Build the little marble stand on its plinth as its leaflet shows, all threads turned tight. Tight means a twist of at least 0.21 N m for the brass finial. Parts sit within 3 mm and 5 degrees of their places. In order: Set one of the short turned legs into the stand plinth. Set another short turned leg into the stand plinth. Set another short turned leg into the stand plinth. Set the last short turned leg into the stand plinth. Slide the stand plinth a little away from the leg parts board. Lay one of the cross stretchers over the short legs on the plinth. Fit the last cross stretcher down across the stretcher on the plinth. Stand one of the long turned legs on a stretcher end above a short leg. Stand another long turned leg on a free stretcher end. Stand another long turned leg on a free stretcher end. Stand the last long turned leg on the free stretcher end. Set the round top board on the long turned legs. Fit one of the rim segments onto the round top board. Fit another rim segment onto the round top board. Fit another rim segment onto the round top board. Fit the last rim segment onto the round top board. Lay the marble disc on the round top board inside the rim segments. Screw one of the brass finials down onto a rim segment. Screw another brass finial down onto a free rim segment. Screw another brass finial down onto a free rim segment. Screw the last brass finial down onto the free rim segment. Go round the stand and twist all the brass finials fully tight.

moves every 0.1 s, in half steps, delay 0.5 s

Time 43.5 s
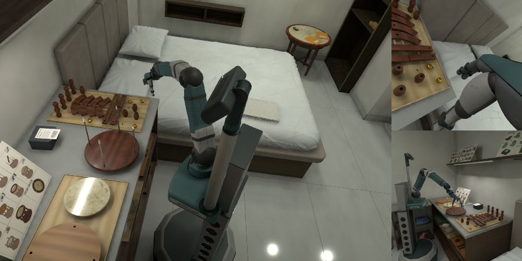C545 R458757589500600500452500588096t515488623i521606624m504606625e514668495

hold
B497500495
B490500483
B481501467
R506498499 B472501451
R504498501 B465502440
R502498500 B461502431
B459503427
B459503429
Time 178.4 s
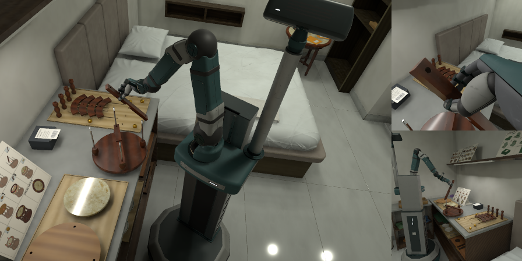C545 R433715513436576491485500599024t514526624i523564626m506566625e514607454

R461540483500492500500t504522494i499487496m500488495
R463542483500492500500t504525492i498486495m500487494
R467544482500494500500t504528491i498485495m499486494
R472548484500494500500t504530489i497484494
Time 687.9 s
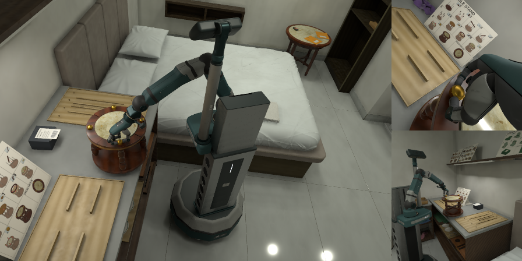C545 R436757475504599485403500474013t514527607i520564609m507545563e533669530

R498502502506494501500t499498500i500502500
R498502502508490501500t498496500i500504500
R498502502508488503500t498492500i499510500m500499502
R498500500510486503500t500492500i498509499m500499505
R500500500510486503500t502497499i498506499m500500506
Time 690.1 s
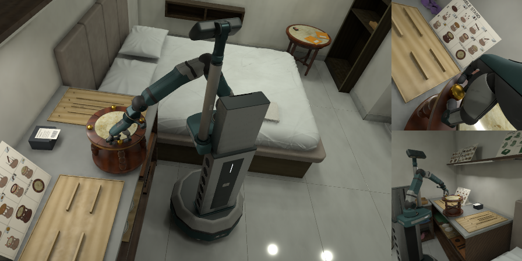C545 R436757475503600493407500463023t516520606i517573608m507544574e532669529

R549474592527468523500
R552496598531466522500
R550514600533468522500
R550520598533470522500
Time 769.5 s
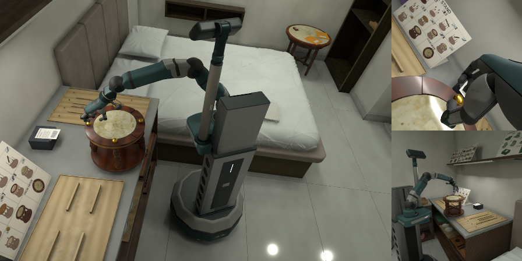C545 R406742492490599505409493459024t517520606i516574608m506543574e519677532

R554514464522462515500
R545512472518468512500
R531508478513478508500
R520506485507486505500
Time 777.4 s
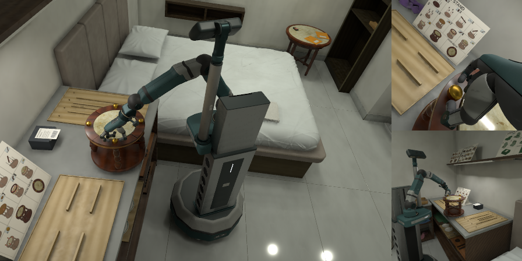C545 R429754476503598483402500479025t517519607i517575608m506543572e530671530

R552484572533464520500
R552496574533464520500
R552508574533466518500
R550516574535468517500
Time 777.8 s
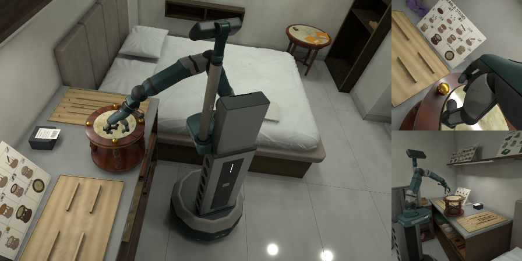C545 R435744485497600495407495465024t516519606i517574608m506544574e539665535

R546518568532470516500
R538518559528476514500
R528516545521482509500
R518512530515490506500
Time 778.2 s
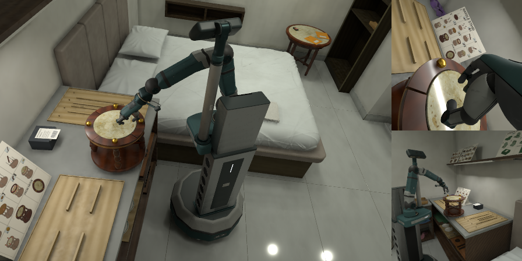C545 R445743501481597515420493441024t516519606i517574608m506544574e553660542

R510506517508494503500
R503502508
hold
hold
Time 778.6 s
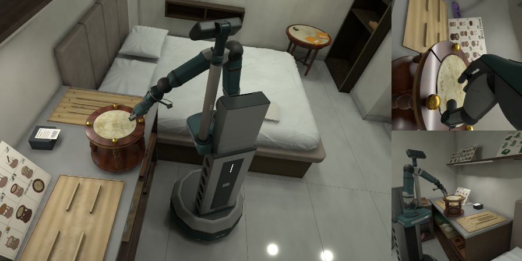C545 R453746513466590529432498426024t516519606i517574608m506544574e563659546

hold
R500502500500498502500t500501500i500498500
R500508500503496504500t500503500i500496499m500500498
R502516500507490509500t500501500i500499500m500500501
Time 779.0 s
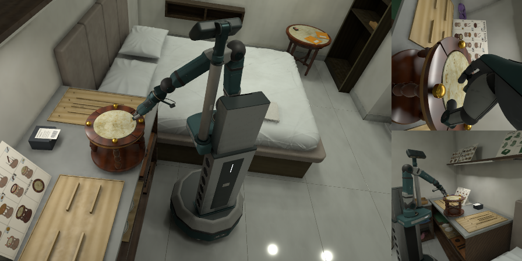C545 R454747515464588531435500424024t516519606i517574608m506544574e564659546

R502520498510486513500i500501500m500500501
R502526498510486515500
R502530498510486513500
R502530500507490509500
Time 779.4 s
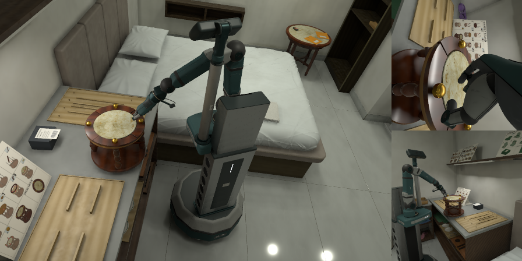C545 R454748515463587531436500424023t516520606i517572608m506544574e564659546

R502524500
R500514500
hold
hold
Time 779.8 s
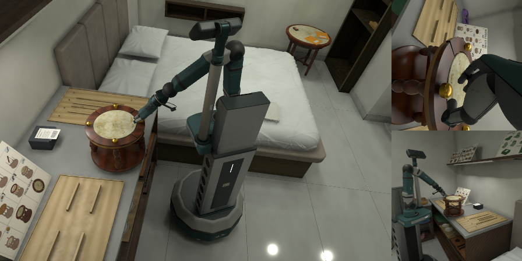C545 R454753515452581533443500418023t516521606i517573608m506544574e562659546

Rt501505500i501495500
hold
Ri500495500
Rt500501500i500495500
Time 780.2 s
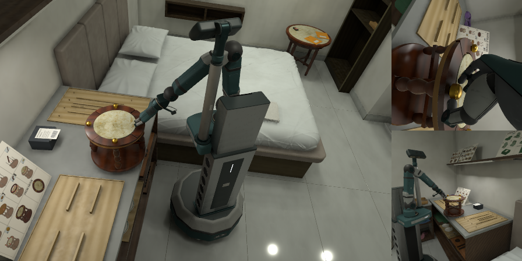C545 R454756515450580533445500417023t516521606i517573608m506544574e560659545

Rt499497500i500495500
Ri501495500
Ri501495500
Rt500502499i500498499
R502500500t501508498i501494497m500500497
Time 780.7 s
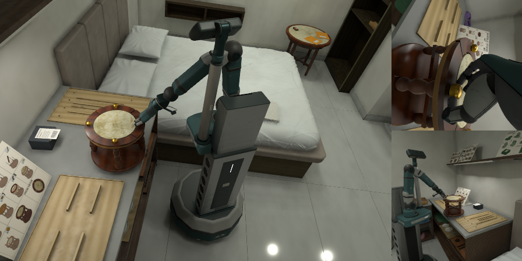C545 R454756515450580533445500417017t517524607i517568608m506544574e561659545

Rt501513496i501490494
R502500502t501512496i502489494m500500497
Rt501513496i502488494m500500497
R500500500i502487494m500500497
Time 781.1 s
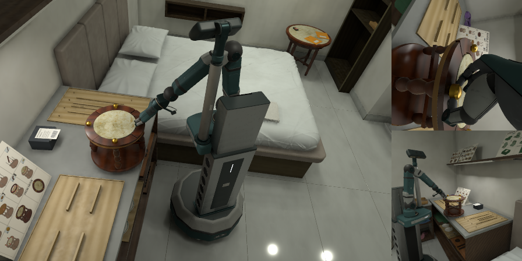C545 R454756515450580533445500417016t516523606i518563608m506544574e561659545

Rm500500497
Rm500500497
R498500498498502498500
R498500500495508493500m500500497
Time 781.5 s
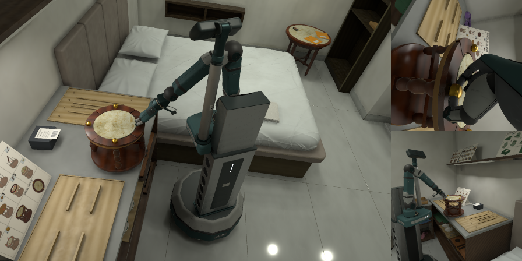C545 R454756515450580533445500417012t517526606i518564607m506544571e561659545

R496500501490514485500
R498502498488518484500m500500497
R498502498486520484500
R498502500484522484500
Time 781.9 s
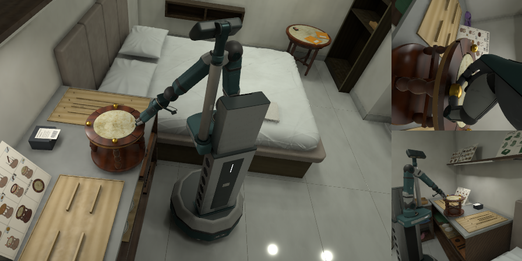C545 R454756515450580533444500417012t517527607i518564608m506544567e561659545

R498502500483522482500m500501499
R498502500484524484500
R498502502484526484500
R498502502482528484500
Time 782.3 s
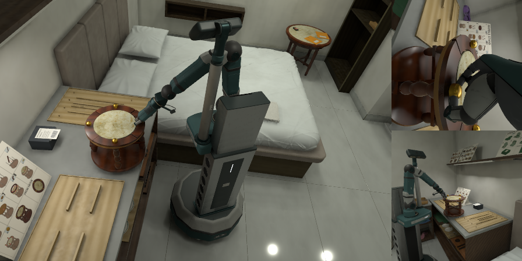C545 R454756515463588531436500424012t516527607i518564608m506544564e559659545

R498502502482528486500
R499502504482528488500t505512493
R499502504480530489500
R499502504480532489500
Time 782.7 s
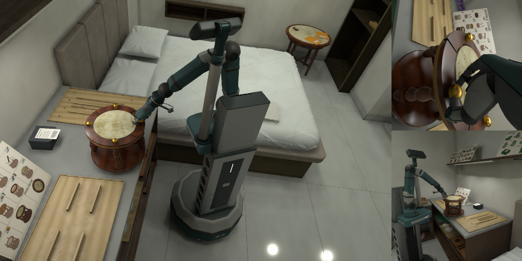C545 R455757515478594525424500435013t514527608i518564608m506545563e558659545

R499502504478534489500
R499502504479534491500
R499502506479534493500
R499504506479532493500
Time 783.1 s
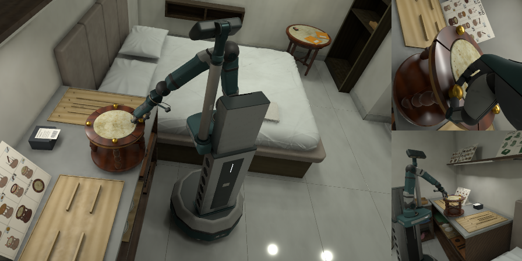C545 R455757515491598515412499452013t513526608i518564608m506545563e556660544

R499504506477534495500
R499504508477534497500
R501502508479530497500i502487494
R501502506488520498500
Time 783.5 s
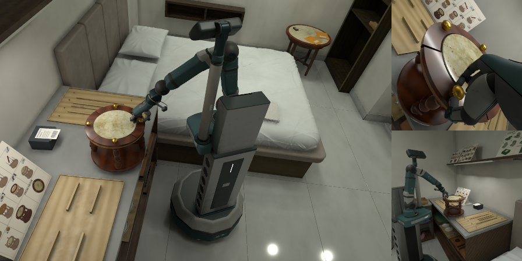C545 R455757514499600501404500473013t515526608i518564608m506545563e556660544

hold
hold
R499502506500502500500t504509497i502490496
Rt501503499i500496499
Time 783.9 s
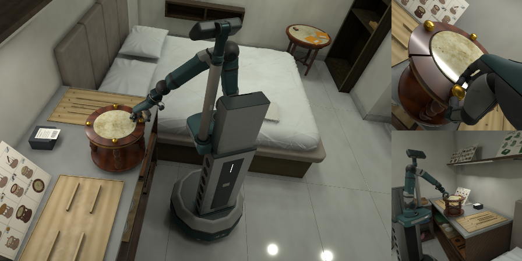C545 R455757514501599485400500495013t514527607i517564608m506545563e557659545

Rt500499500i500501500
Rt499496501i499503500
Rt498494500i499505499
Rt500493499i499509499m500499505
R500500500t501497499i499507499m500498507
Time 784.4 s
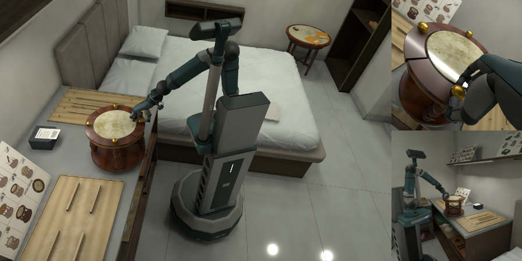C545 R455757514500598482400500499013t515527607i518564608m506545563e557659545

Rt503500499i500504500m500498508
Rm500500506
Ri500499500m500501504
hold
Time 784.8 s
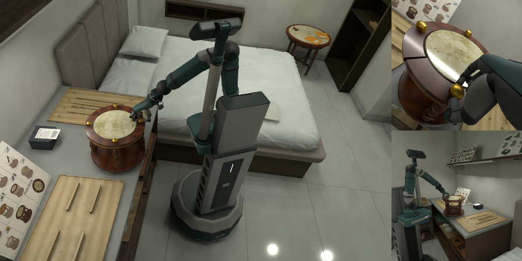C545 R455757514500598482400500499019t514522608i517568608m506545563e557659545

Rm500500502
Rm500500501
Rt500498500i500501500
R502490500
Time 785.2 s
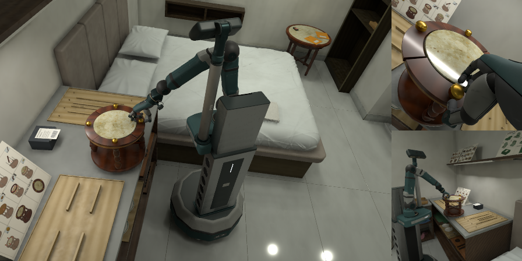C545 R455757514500598482400500499023t516521606i517574608m506543572e557659545

R500478498t500499500
R497458494502494502500
R490442485506488503500
R478442469513474506500
R465448452521462509500
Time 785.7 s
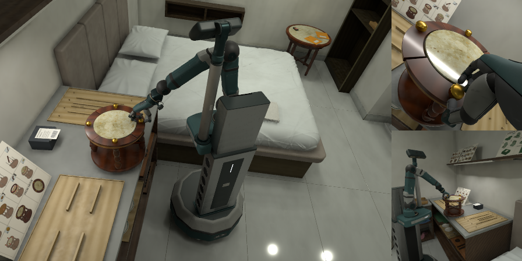C545 R455757514500598482400500499024t516520606i516574608m506544574e557659545

R460458441524456511500
R459464437524454513500
R461476437524454515500
R461490435526454517500
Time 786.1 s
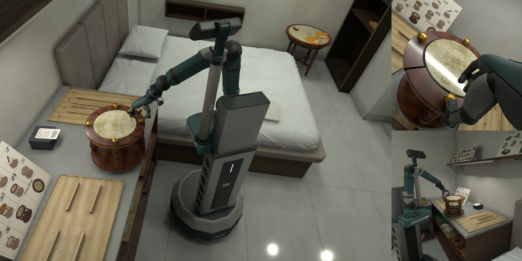C545 R453746511499599487401498490024t516520606i516574608m506544574e560659545

R461504435526454517500
R461514435527454519500
R463524434525456519500
R463530436525458519500
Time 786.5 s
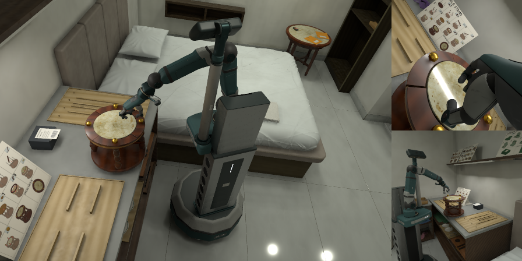C545 R444739500492600504410494458024t516520606i516574608m506544574e552660542

R466532446523464517500
R474528455518470516500
R484520468512480511500
R491512479507488507500
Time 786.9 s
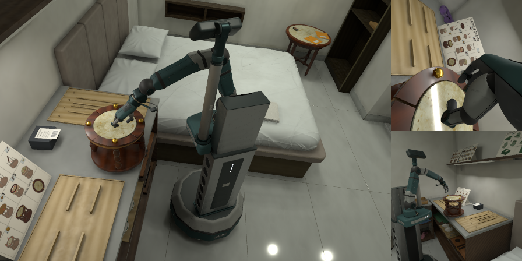C545 R435741487476595518429495429024t516520606i516574608m506544574e542664536

R497506490503494504500
hold
hold
hold
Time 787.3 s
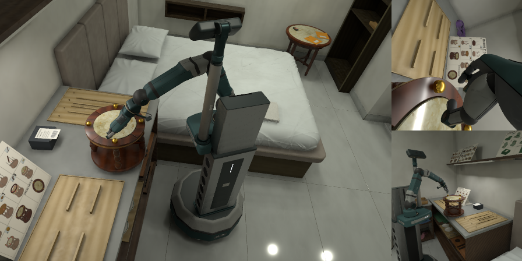C545 R429746478462589524447500415024t516520606i516574608m506544574e535668530

R500500500
R500502500500498502500
R500504500503496504500
R502510500505494507500
R502518500506490511500
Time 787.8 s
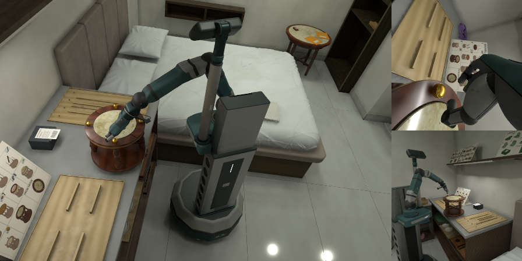C545 R428747477460588524449500414024t516520606i516574608m506544574e534668530

R502524500508486515500
R502530500508486517500
R502530498506488513500
R502528498
R500518500
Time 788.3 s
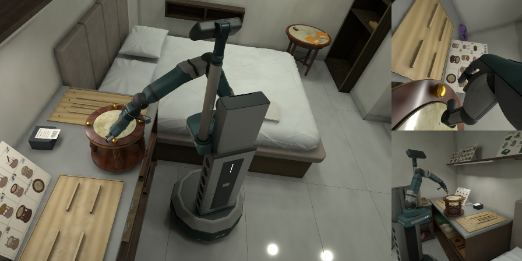C545 R428749477455586524452500412024t516520606i516574608m506544574e534668530

R500510500500500500500
hold
R502500500
Rt500504500i500495500
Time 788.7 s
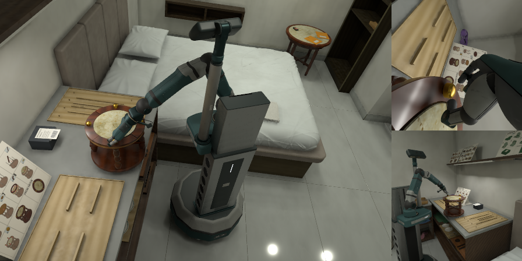C545 R428754477445580524460500408024t516520606i516574608m506544574e534669529

hold
Rt501505500i501495500
Ri501495500
Rt500501500i500495500
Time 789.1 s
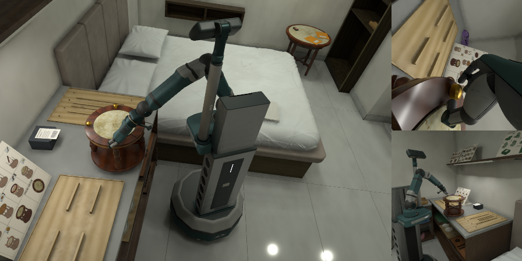C545 R428756477445580524461500408024t516520606i516574608m506544574e533669529

Rt500497500i501495500
Ri501495500
Ri501495500
Rt500500499i500499500
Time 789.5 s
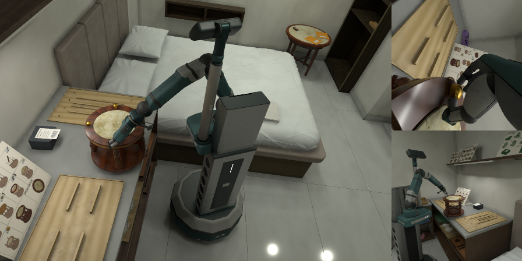C545 R428756477445580524461500408016t517524607i517567608m506544574e533669529

Rt500506498i500496497m500500499
Rt501512497i502491495m500500497
R500500502t501515496i502487493
Rm500500497
Rt501514495i503484492m500500497
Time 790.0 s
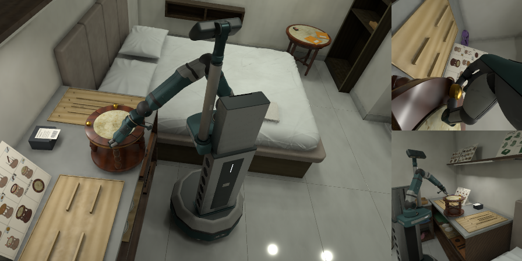C545 R428756477445580524461500408017t517521606i518563608m506544574e533669529

Rm500500497
Rm500500497
hold
R502504498499502494500m500500497
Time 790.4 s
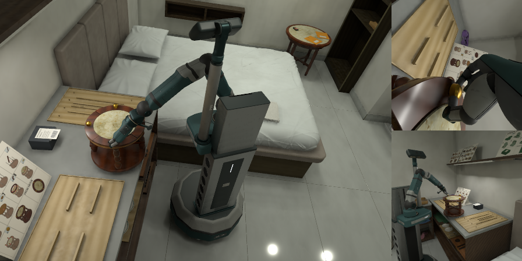C545 R428756477445580524460500408012t517526606i518563608m506544571e533669529

R500504498496508486500
R500504498491514481500
R500504498489518479500t501513493i497484490m500500497
R500504500489520479500
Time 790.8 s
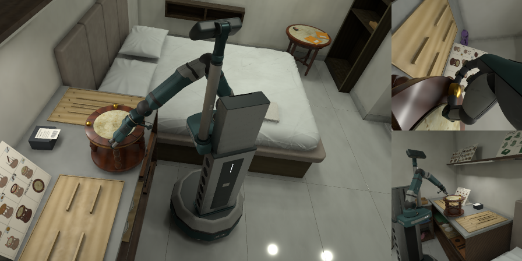C545 R428756477445580523460499408012t518527607i524563609m506544568e533669529

R498502500489520481500
R496500501487522482500t505513493i501484491m500501499
R496500503487524482500
R496500503487526482500
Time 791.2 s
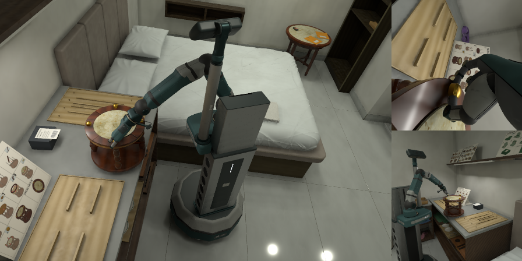C545 R428756477456587523452499412012t517527608i523563609m506544565e532670528

R496502503485528482500
R496502503483530482500
R496502503484530484500
R496502503482530486500
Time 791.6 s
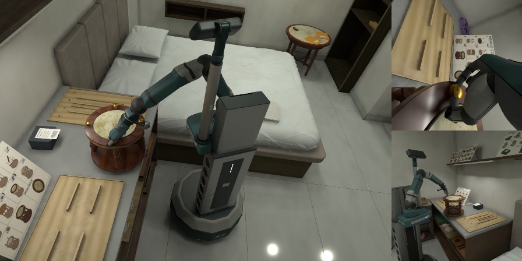C545 R429757477472594521439499421012t515526608i519564609m506544563e530671528

R497502505482532486500
R497502505482532486500
R497502506480532487500
R497500506480534489500
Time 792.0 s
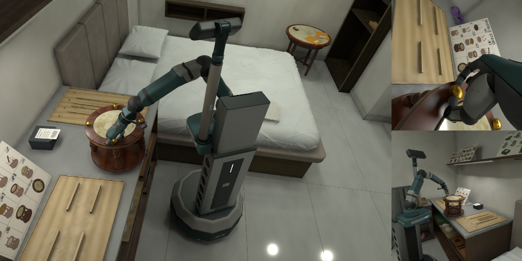C545 R429757477487598514425500434013t516526608i520563609m506545563e528672527

R499500508479534491500
R499500508479532493500
R499500508479532493500i500486493
R499500508483526494500
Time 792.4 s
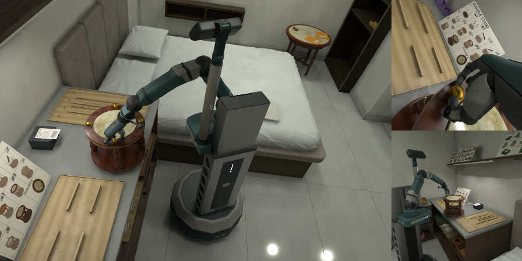C545 R429757476498600503412500452011t519527607i520562608m506545563e528672528

R499500510491514495500
Rt498511494
hold
hold
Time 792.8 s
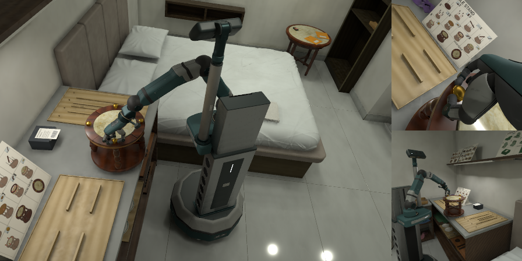C545 R430757475503599487404499473010t520528607i520562608m506545563e528671529

R501498504500500500500 B500500500
hold
R499498506
hold
R500500502500500500500
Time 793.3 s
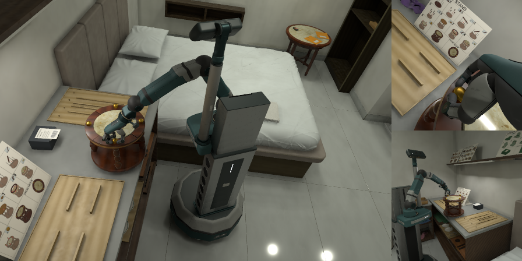C545 R429757475503599483402500478009t521529607i518561607m506545563e528671529

hold
hold
hold
R500500502500500500500
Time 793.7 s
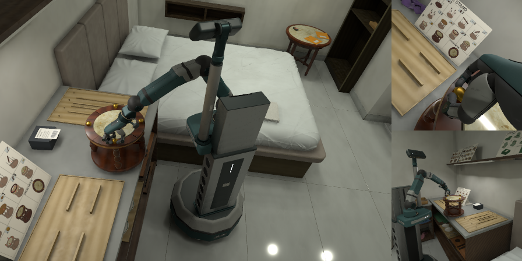C545 R429757475503599484402499478008t521529607i518561608m506545563e528672529

hold
hold
hold
R499500508500502498500t498509496i502489494
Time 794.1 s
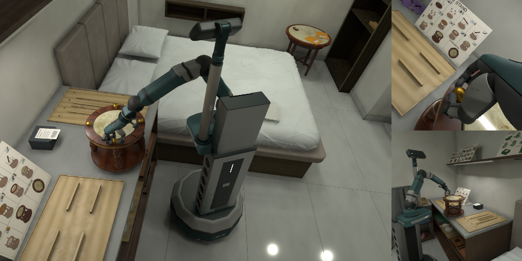C545 R429757475502599483403499477008t521530607i518561608m506545563e528672529

R500498512499504496500t499503498i501496498
R500498512499504496500t500499500i500501500
Rt500496501i500503500
R501500508t498495500i499504499
Rt495491499i498511499m500499505
R502498498t494492498i498511499m500499506
Rt494494499i499507500m500500507
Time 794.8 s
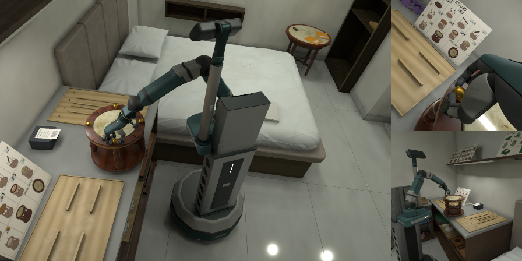C545 R429757475504599483402500479009t523529607i518562608m506545563e528671529

Rt497500499i500501500m500500506
R500500500t499502500m500500505
R500500500502498502500m500500504
R500500500513484504500
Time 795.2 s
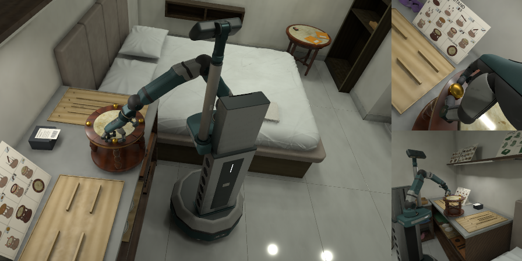C545 R429757477504598483402500479023t519520607i517572607m506544566e528671529

R502500498523466507500
R502500498530458510500
R500498498530456514500
R502498498528456516500
